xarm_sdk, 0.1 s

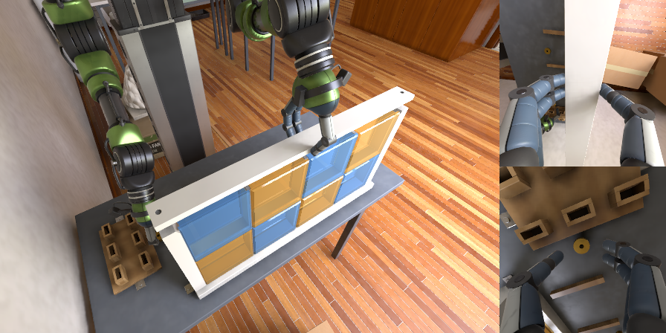R 419 -275 56, -8 -9 -99, -96 27 5, 58, tips 0 -38 145, 12 37 147, -12 37 147. L 603 79 357, -3 0 -100, 100 0 -3, 44, tips 0 31 145, 12 -30 146, -12 -30 146. Base. Camera 875 -213 706, -58 34 -74, 53 85 -3
right.set_servo_cartesian([419.3, -275.5, 56.1, 177.0, -5.9, -105.1])
right.set_gripper_position(388)
right.move_thumb(0.0, -37.8, 145.5)
right.move_index(11.5, 36.8, 147.0)
right.move_middle(-11.5, 36.9, 146.8)
left.set_servo_cartesian([602.8, 78.9, 357.1, -178.1, 0.1, 90.0])
left.set_gripper_position(297)
left.move_thumb(0.0, 30.7, 144.9)
left.move_index(11.5, -30.5, 146.4)
left.move_middle(-11.5, -30.5, 146.4)
base.move(0.0, 0.0, 0.0)

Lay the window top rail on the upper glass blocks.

right.set_servo_cartesian([419.2, -275.6, 56.2, 177.0, -5.9, -105.1])
right.set_gripper_position(392)
right.move_thumb(0.0, -38.1, 145.5)
right.move_index(11.5, 37.2, 147.1)
right.move_middle(-11.5, 37.2, 146.9)
left.set_servo_cartesian([602.2, 79.6, 355.3, -177.6, -0.1, 90.0])
left.set_gripper_position(194)
left.move_thumb(0.0, 9.6, 138.8)
left.move_index(11.5, -12.6, 141.4)
left.move_middle(-11.5, -12.6, 141.4)
base.move(0.1, -0.1, 0.0)
